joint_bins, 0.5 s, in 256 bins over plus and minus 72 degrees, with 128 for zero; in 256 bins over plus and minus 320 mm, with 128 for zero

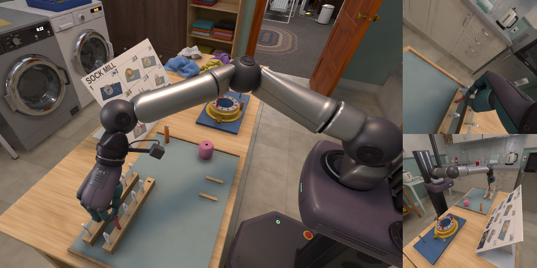R joints 8 82 84 68 -55 59 -45, 556 362 118, 0 0 -100, -12 99 0, 0, tips 15 40 124, 17 54 125, 7 43 71, -10 40 63, -21 40 57. Torso joints 618. Base. Camera 286 516 624, 28 -69 -67, -90 -43 7

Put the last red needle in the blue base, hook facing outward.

143 111 142 132 139 146 131 0 128 128 128 128 128 128 128 128 126 128 128 127 128 128 127 128 128 128 128
